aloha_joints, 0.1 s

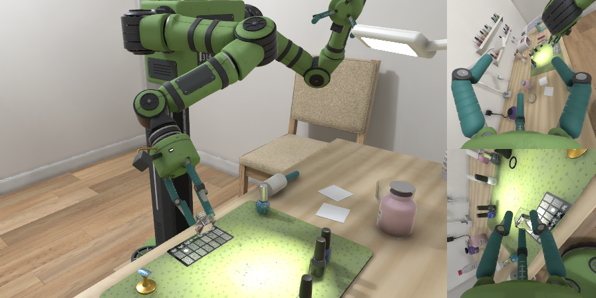R joints 90 -22 120 131 -23 -83 96, 452 -399 78, 72 -14 -67, -50 -78 -37, 35. L joints 41 36 -3 122 -78 73 -28, 443 91 393, 27 -95 -16, -95 -24 -20, 102. Torso joints 652. Camera 855 -799 433, -61 69 -38, 75 66 -1
[0.720, 0.633, -0.052, 2.126, -1.362, 1.272, -0.486, 1.00, 1.578, -0.387, 2.091, 2.284, -0.404, -1.452, 1.681, 0.34, 0.652]

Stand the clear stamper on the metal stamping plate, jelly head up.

[0.719, 0.633, -0.052, 2.127, -1.362, 1.272, -0.486, 1.00, 1.709, -0.381, 2.076, 2.180, -0.753, -1.227, 1.796, 0.28, 0.652]
